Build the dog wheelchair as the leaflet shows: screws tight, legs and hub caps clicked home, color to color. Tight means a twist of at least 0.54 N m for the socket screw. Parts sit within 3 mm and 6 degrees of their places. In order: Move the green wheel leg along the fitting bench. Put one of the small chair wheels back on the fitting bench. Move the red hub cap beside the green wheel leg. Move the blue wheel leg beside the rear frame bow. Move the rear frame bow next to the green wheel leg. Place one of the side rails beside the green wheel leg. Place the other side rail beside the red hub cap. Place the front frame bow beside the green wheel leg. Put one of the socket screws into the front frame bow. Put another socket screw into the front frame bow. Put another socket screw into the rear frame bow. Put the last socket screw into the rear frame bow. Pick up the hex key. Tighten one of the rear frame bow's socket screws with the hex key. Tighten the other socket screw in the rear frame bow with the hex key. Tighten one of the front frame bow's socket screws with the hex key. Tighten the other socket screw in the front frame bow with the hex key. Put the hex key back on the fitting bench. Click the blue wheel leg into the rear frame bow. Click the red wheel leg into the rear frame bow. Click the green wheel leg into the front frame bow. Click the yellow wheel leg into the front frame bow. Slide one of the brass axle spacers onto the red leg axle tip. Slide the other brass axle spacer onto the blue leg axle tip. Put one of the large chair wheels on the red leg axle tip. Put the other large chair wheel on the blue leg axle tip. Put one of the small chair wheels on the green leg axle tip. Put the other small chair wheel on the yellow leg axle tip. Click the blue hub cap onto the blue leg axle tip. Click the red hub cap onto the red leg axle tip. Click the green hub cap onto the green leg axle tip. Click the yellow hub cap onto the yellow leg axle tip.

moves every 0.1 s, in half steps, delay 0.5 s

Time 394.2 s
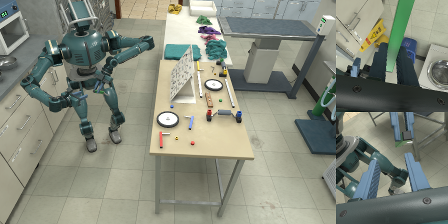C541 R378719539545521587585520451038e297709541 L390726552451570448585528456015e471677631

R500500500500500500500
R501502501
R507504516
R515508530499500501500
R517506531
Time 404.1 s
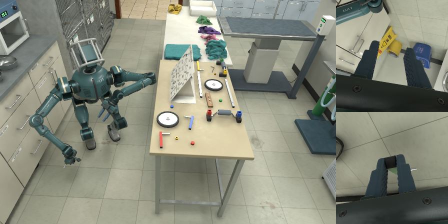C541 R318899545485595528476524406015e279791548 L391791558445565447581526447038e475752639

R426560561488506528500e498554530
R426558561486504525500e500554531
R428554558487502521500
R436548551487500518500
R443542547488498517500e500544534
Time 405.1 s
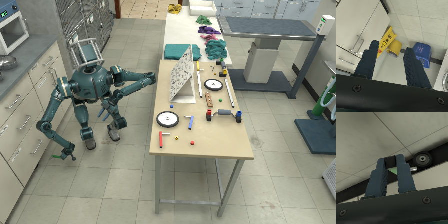C541 R279930576445582513464490407015e281816560 L391791558445565447581526447038e475752639

hold
R500498500501500501500
hold
R500500500
R490512496
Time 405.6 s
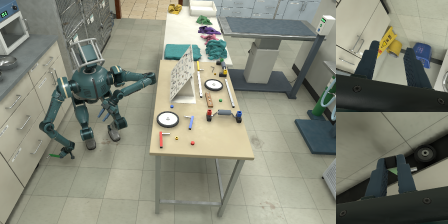C541 R272935583440580508466483408015e281821565 L391791558445565447581526447038e475752639

R477526494501502499500
R470534493503502497500
R468534492503500497500
R465528495
R462522498501500499500
R462514504
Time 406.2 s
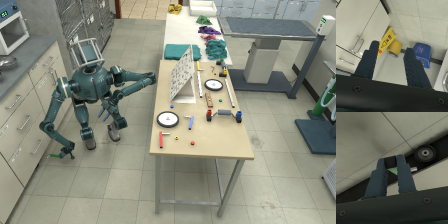C541 R270937582440579509465484408015e281823567 L391791558445565447581526447038e475752639

R460508508
R460504511
R460502511
R465502509
R469500508
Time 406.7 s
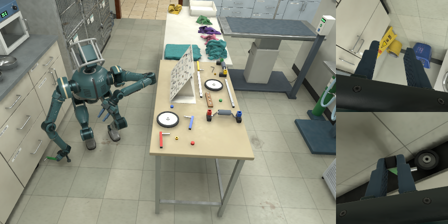C541 R260944581441580510465486408015e280826571 L391791558445565447581526447038e475752639

R474500508
R474498508
R474498508
R476500507
R484500504
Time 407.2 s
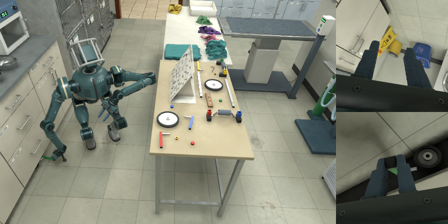C541 R251945584441580510465486408015e276826574 L391791558445565447581526447038e475752639

hold
hold
hold
R500500500
R494500500
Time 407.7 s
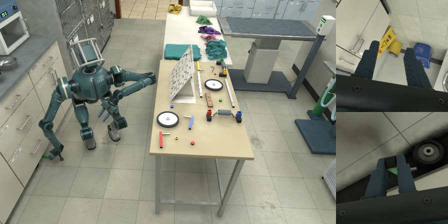C541 R244945586441580510465486408015e274826575 L391791558445565447581526447038e475752639

R490500498
R489500497
R492500494
R492500491
R494500489
R496500490
R497500489
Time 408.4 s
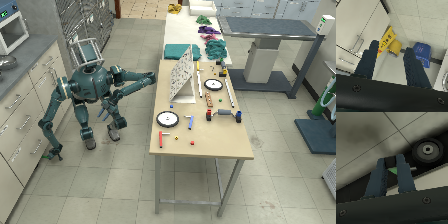C541 R243945586441580510465486408015e273826575 L391791558445565447581526447038e475752639

R497500489
R497500489
R497500489
R497498489
R497498489
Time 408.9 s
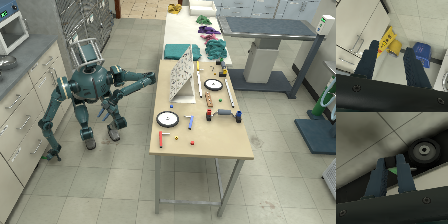C541 R241945583441580510465486408015e273826575 L391791558445565447581526447038e475752639

R497500489
R497500489
R503500492
R507500493
R510500496
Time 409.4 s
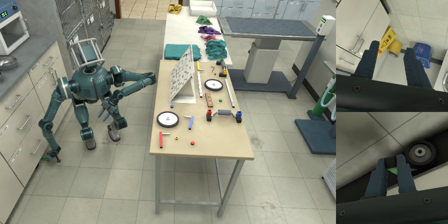C541 R240945580441580510465486408015e274826575 L391791558445565447581526447038e475752639

R510500496
R511500497
R511500497
R510500496
R511500494
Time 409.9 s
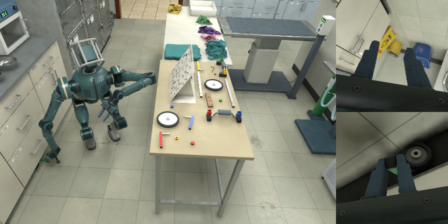C541 R241945578441580510465486408015e274826575 L391791558445565447581526447038e475752639

R511498494
R510498496
hold
R501500499
hold
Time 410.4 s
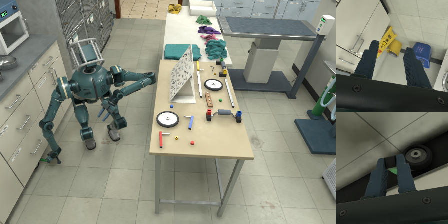C541 R244945577441580510465486408015e276826574 L391791558445565447581526447038e475752639

R500500500
hold
hold
hold
R499502501501498499500
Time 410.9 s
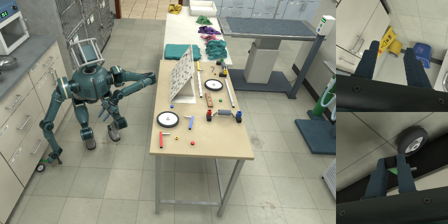C541 R245945576441580510465486408015e276826573 L391791558445565447581526447038e475752639

R497502503503494497500
R497502503503494497500
R499502501501494499500
R500502503501494499500
R500502503503494497500
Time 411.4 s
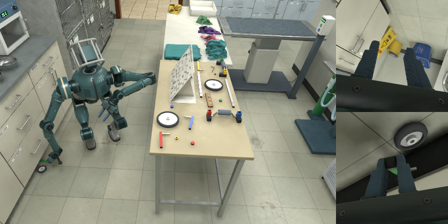C541 R245945576442581510465486407015e276826574 L391791558445565447581526447038e475752639

R497502503504494499500
R497502503504494499500
R500504503503494497500
R499502501503494497500
R497502503503494497500
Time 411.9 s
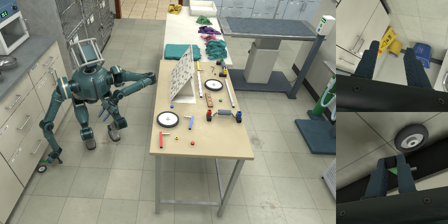C541 R245946577443582509470489405015e275826574 L391791558445565447581526447038e475752639

R499502504503494497500
R499502504503494500500
R497502503503492500500
R497504503503492497500
R499502504503494497500
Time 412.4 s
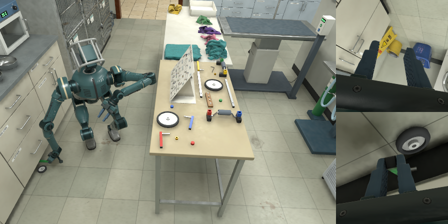C541 R244947577445583508476493403015e275826574 L391791558445565447581526447038e475752639

R500502503503494497500
R500502503503494497500
R497502503504494499500
R497502503504494499500
R500504503501494499500
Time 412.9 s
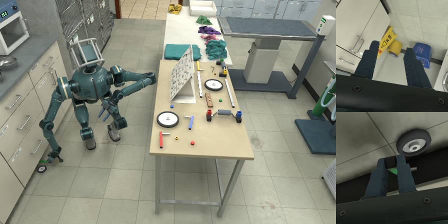C541 R244948578446584507481496402015e275826575 L391791558445565447581526447038e475752639

R500506503501494499500
R499506501503496497500
R499506501501496499500
R499506501501496499500
R500506503501496499500
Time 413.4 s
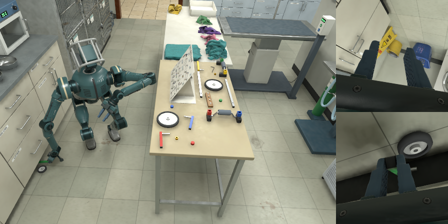C541 R244948579448585506487499401015e275827575 L391791558445565447581526447038e475752639

R497506503501496499500
R499508504503496500500
R500508503503496500500
R500506503501498499500
R499506501503498497500
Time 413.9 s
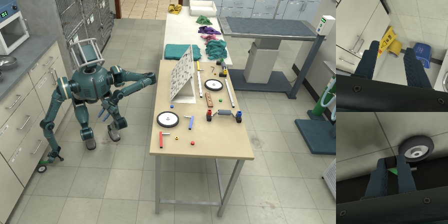C541 R243950580449586506491501400015e275828577 L391791558445565447581526447038e475752639

R499508501503496497500
R501506501501496499500
R506504503
R511502497500498500500
R517502495
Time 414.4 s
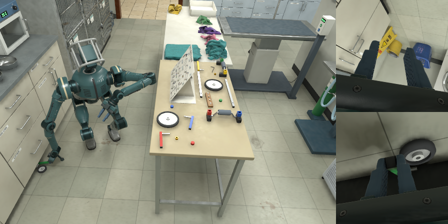C541 R243952580450587506494504400015e276830579 L391791558445565447581526447038e475752639

R521500493
R523500495
R521500493
R523500492
R523500492
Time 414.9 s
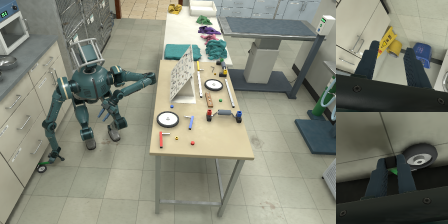C541 R245953580451587505497504400015e278831579 L391791558445565447581526447038e475752639

R521500493
R523500495
R523500495
R521500493
R521500493
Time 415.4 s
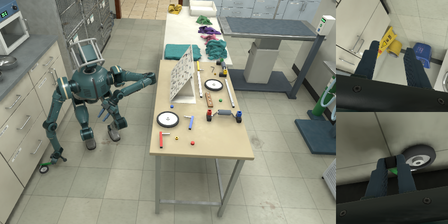C541 R251953578451587505497504400015e280831577 L391791558445565447581526447038e475752639

R521500493
R521500493
R523500492
R524500493
R521500493
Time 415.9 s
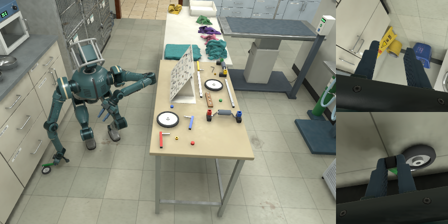C541 R256954577451587505497504400015e282831576 L391791558445565447581526447038e475752639

R520500495
hold
hold
hold
R497490503
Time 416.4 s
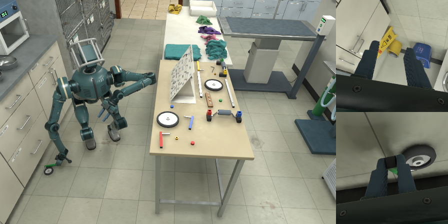C541 R263954575451587505497504400015e285831575 L391791558445565447581526447038e475752639

R496478507
R498464507
R506454509
R515446504501502499500
R525446498503504500500
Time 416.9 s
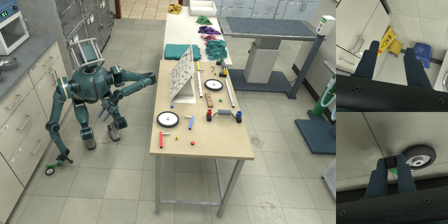C541 R265954575451587505497504400015e285830574 L391791558445565447581526447038e475752639

R543446478506506497500
R561446460507510493500
R574446450507510490500
R578446449509508489500
R579444446510506487500
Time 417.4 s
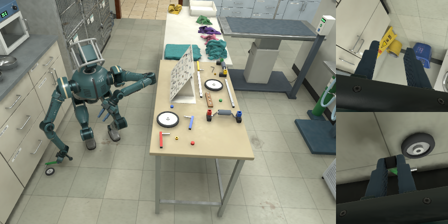C541 R266942576452587506496505400015e277820566 L391791558445565447581526447038e475752639

R579442446510506485500
R577442447510504482500
R577440444509502480500
R576438443507502479500
R576438443509500477500
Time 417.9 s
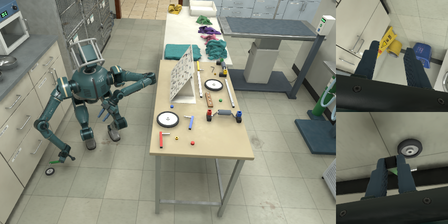C541 R285927565460590515489512401015e276808557 L391791558445565447581526447038e475752639

R573436443507498476500
R572434442506498475500
R574432442506498472500
R573432443505496470500
R571432447503496469500
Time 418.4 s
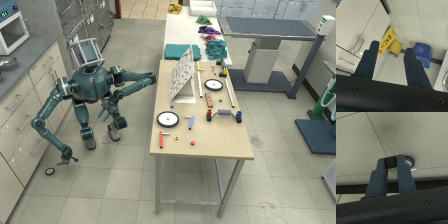C541 R306911550477594524490522403015e275800552 L391791558445565447581526447038e475752639

R571428447505496468500
R573424451505496465500
R573420457503496463500
R573416460503494463500
R571414467503494463500e511484489
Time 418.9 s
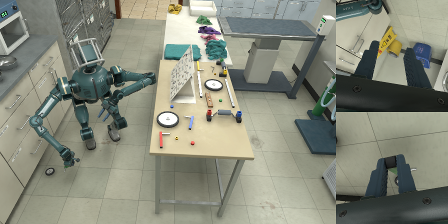C541 R326893534501596529499529404015e276794550 L391791558445565447581526447038e475752639

R572412477505492462500
R574408484508492462500
R571406495510490462500
R568404504512490461500
R563404516513488462500
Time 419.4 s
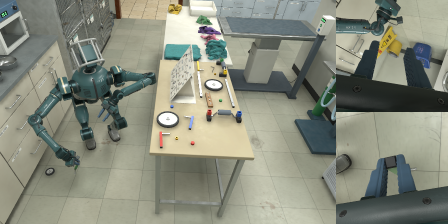C541 R345872522531589533514530406015e278790548 L391791558445565447581526447038e475752639

R562402526515486463500
R556400538517484463500
R550402546519482465500
R543402553520480466500
R536404557522478471500e521500493
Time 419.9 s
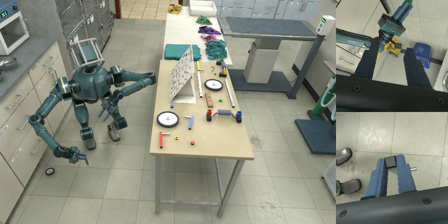C541 R366844521559567545534530411015e281789546 L391791558445565447581526447038e475752639

R526416556520478475500e517496495
R518426550517480478500
R511440543514482483500
R505450537513484487500
R504456533511486489500
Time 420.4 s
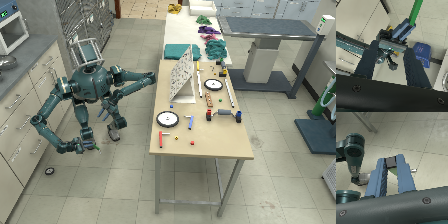C541 R379817533566537566558530424015e286790545 L391791558445565447581526447038e475752639

R502458531511486489500
R501462527510488490500
R501470521509490492500
R501484513
hold
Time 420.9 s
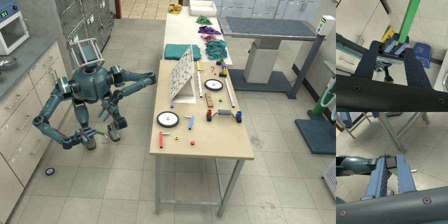C541 R382802543559520578573529438015e289790544 L391791558445565447581526447038e475752639

hold
hold
L492514491497500503500
L485528484494500503500
L482528484496500501500
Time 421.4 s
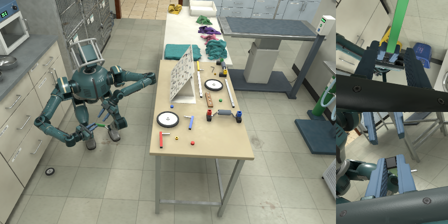C541 R383795549553510584580528446015e291791544 L391791558445565447581526447038e475752639

R500498500 L483520486497498503500
L486518486
L486516486e490500481
L486514486e486494480
L487514487e489500483
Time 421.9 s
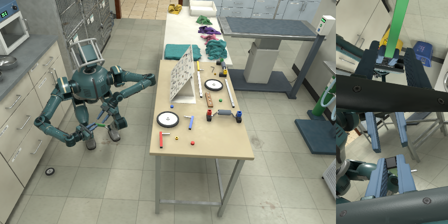C541 R383795549553510584579528446015e291791544 L388796555444562445580526446038e474754635

L493508493
hold
hold
L500500500500500500462
hold
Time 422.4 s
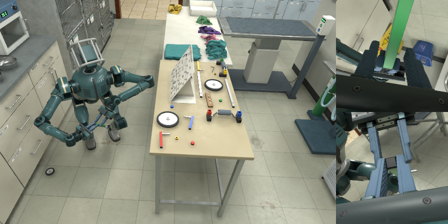C541 R383795549553510584579528446015e291791544 L384800551444562445581526447038e471754630

hold
hold
hold
hold
hold
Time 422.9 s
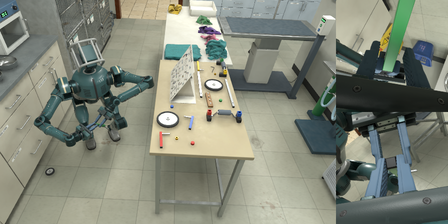C541 R383795549553510584579528446015e291791544 L384800551444562445581526447027e471755630

hold
hold
hold
R500500500501500499514
hold
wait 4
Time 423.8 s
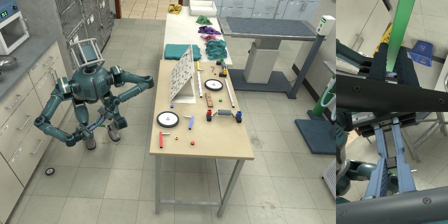C541 R383795549553510584579528446015e291791544 L384800551444562445581526447015e471755630

R497500497500500500509
R493498490
R483498474
R471496453499500501500
R460512450497500508504
R451542458494502520500
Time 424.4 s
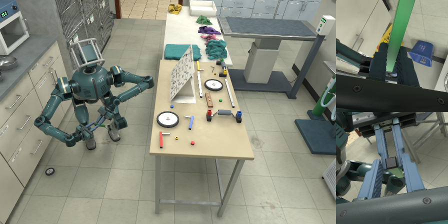C541 R382795549553510584580528446038e291791544 L384800551444562445581526447015e471755630

R445576472490504532506
R438600479485506542500e462490509
R431612486485508548506e459490509
R425614489485508551500e459494512
R424614493485508551507e462494512
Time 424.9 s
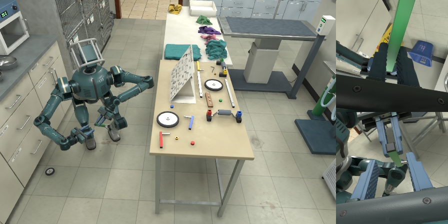C541 R372800538553518583576534444047e290789544 L384800551444562445581526447015e471755630

R424614496485510551500
R424612499485510551506
R424614505485510551500
R426612510485510548507
R429614516484510546500
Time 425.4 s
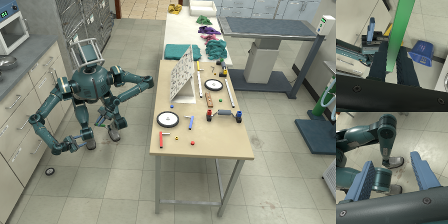C541 R355827535545547576554553435061e279788546 L384800551444562445581526447015e471754630

R432614519481508544506
R436612523480508542500
R437612530480510539507
R442610535480508536500e494514508
R441610540478506532506
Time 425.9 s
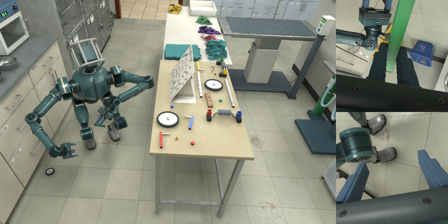C541 R335858537524573564521561423074e272789550 L384800551444562445581526447015e471754630

R446606545477506528500
R444604552478506527506
R448600553478504524500
R445598559478504521500
R444594563480504517500
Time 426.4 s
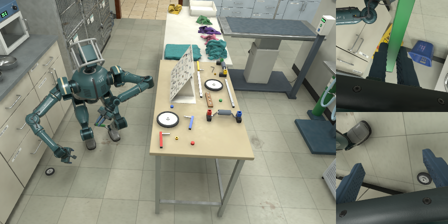C541 R318888546499588548495548412093e270794553 L384800551444562445581526447015e471755630

R440588564480502514500
R435584566480500514500
R431578564480500514500
R426576567481500512500
R423570567483498511500
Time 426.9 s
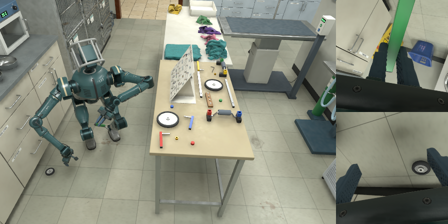C541 R301918563480594529482526405099e271804557 L384800551444562445581526447015e471754630

R426562564484496510500e502544540
R436550554484494507500e502536537
R453536540490496504500
R471520525494498503500
R490508510
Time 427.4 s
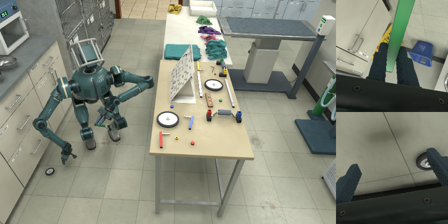C541 R283937580470594515481509402099e271816566 L384800551444562445581526447015e471754630

hold
hold
hold
R497502503
R491512517e510510504
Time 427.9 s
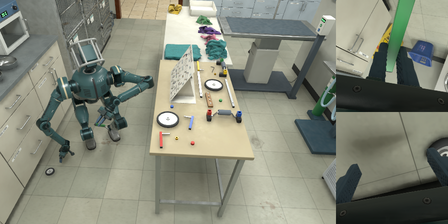C541 R272945589465594506484500401099e271822573 L384800551444562445581526447015e471754630

R484528538e524524510
R477540553500500503500e538536519
R475544555e545540523
R482540542499500499500e542536523
R491528525e532524519
R497512511e517512509
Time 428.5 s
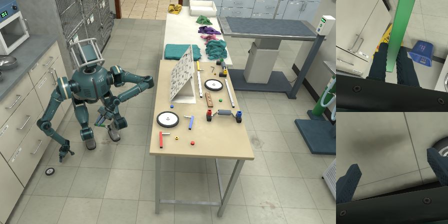C541 R271948593466594506484500401099e273825574 L384800551444562445581526447015e471754630

R500504506
R500500500500498500500
R500500500
hold
B501498500
